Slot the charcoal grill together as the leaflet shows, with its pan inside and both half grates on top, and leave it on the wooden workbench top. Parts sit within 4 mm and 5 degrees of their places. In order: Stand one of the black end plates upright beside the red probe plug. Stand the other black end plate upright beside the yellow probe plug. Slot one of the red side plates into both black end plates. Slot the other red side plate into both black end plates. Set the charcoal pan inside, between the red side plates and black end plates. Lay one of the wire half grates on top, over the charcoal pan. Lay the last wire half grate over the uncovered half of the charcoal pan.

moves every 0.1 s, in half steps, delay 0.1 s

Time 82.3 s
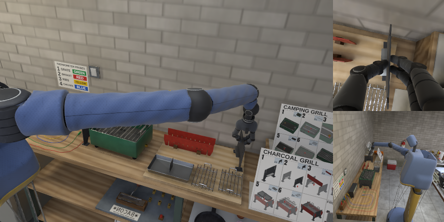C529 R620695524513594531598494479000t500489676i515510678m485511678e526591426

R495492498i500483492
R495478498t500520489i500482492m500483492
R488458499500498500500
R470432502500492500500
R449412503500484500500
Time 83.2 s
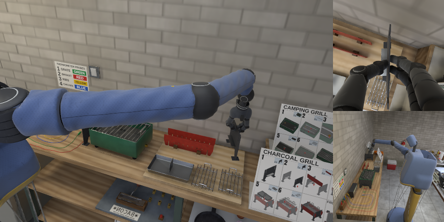C529 R605674526509594532600492495000t500490676i515509678m485510678e528579412

R380434516499466503500e499476483
R378438515499464503500e498476486
R376444516499462503500e498482490
R376448516499462503500e498486501
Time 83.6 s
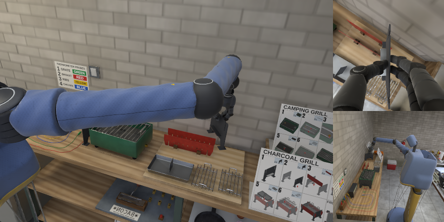C529 R579661529501594533598492519000t500490676i515509678m485510678e528573403

R378452515499462503500e497480508
R379454518499462503500e497482512
R383456521499460503500e496484521
R383462523498460501500e496484530
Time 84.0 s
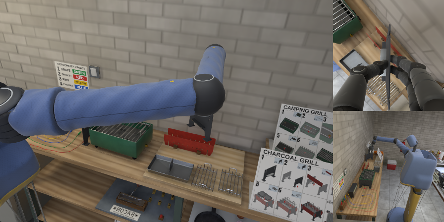C529 R553651533492594532589492545000t500490676i515509678m485510678e527569401

R385468527498462501500e495482537
R387472530499462503500e492478547
R389478531499460503500e488462547
R389480531499460503500e486462552
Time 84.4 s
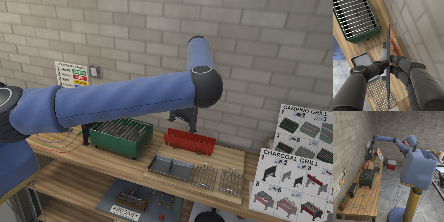C529 R529646539483595528572492569000t500490676i515509678m485510678e526565407

R391480531498462501500e488474556
R391484531498462501500e487482560
R391484531499462503500e484482564
R393486530501462502500e478468564
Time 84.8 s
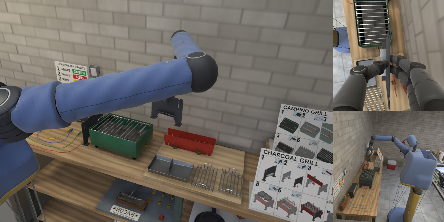C529 R505643546476595521549493587000t500490676i515509678m485510678e523558418

R392484528500462500500e472454565
R391484526500462500500e472464569
R392484528498462501500e471472572
R392486528498464501500e470478575
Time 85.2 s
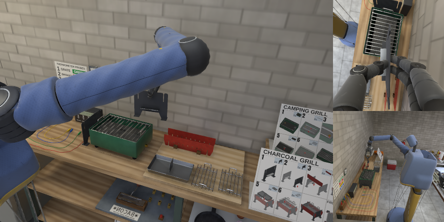C529 R482641552471595513522493597000t500490676i515509678m485510678e518550431

R392486528501464502500e466482576
R391488526501462502500e463482575
R391488526500462500500e457480580
R389486527500464500500e451480583
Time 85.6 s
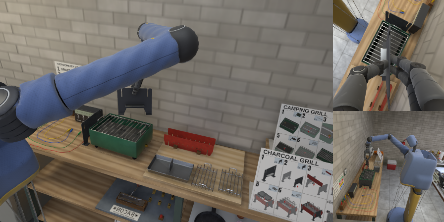C529 R459640558468595504494494600000t500490676i515509678m485510678e510544448

R387488526498464501500e448482584
R387490526498462501500e443482584
R385490527501462502500e437482585
R383492528501464502500e430482584
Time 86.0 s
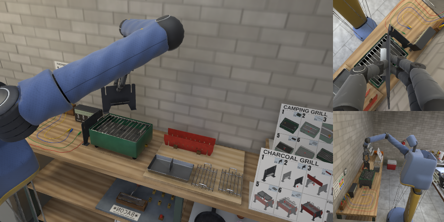C529 R434639564469595494466495594000t500490676i515509678m485510678e498539466

R379492527500464500500e422484587
R376496526500464500500e416486587
R373500525500464500500e409488586
R371504524501464502500e404492584
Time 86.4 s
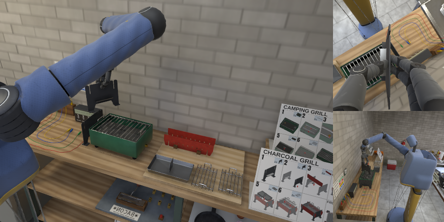C529 R408639571471595485441495581000t500490676i515509678m485510678e481535485

R370512523501464502500t500519490m500482491e399498582
R374524521500466500500e395506579
R380544520500468500500e396518577
R389562521501470502500e401530572
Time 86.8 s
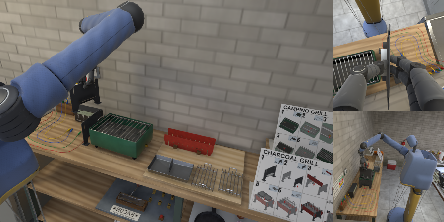C529 R381643576476594477421495562000t500490676i515509678m485510678e459534503

R399578525503470501500e400542571
R407586528503474501500
R413590532502480499500
R417590535502484499500
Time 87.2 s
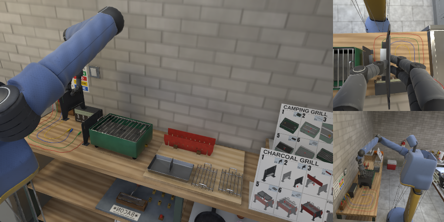C529 R358661582481594472410494542000t500490676i515509678m485510678e436542518

R415588535
R420584536503498501500
R429572533
R445558529
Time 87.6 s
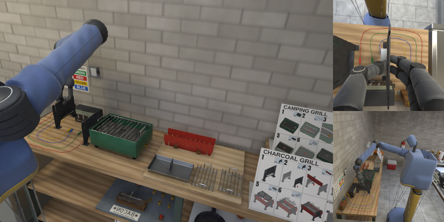C529 R340681590483594471406494535000t500490676i515509678m485510678e415558529

R464538518
R481518511
R493504505
R498498501
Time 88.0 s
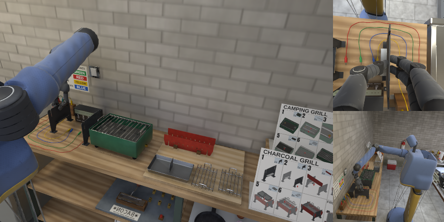C529 R330692595483594471406494535000t500490676i515509678m485510678e405567533

hold
hold
hold
hold
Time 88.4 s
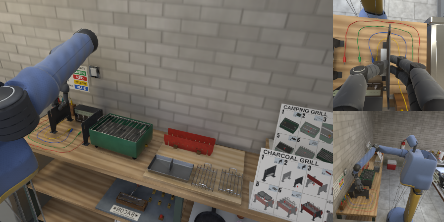C529 R330693595483594472407494535000t500490676i515509678m485510678e404568533

R501494497
R505492496
R505492496
Ri500482491m500482492
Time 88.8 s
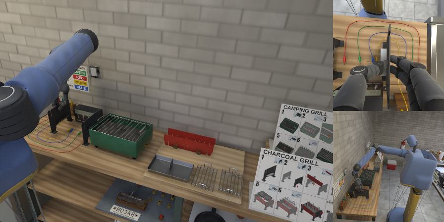C529 R330693595483594472407494535000t500490676i515509678m485510678e405568533

R501494497
hold
hold
R499502498
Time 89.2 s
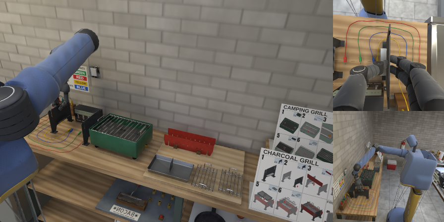C529 R331693595483594472407494535000t500490676i515509678m485509678e405567533

R498514496501502502500
R498518496
R499516498500502500500
R499510498
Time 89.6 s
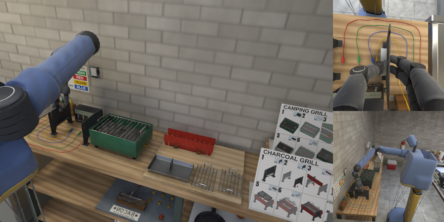C529 R331696595482594472407493536000t500490676i515509678m485509678e406570533

R499504498
R501500497
R501498497
hold
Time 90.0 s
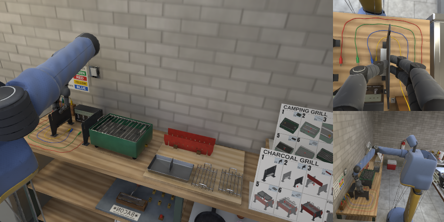C529 R331699595482594472407493536000t500490676i515509678m485509678e406573534

hold
R499492498
R500488500
hold
R497492499
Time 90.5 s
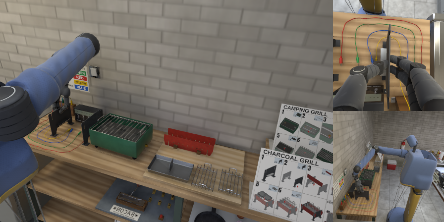C529 R331699595482594472407493536000t500490676i515509678m485509678e406572534

R497496497
R498498496
hold
hold
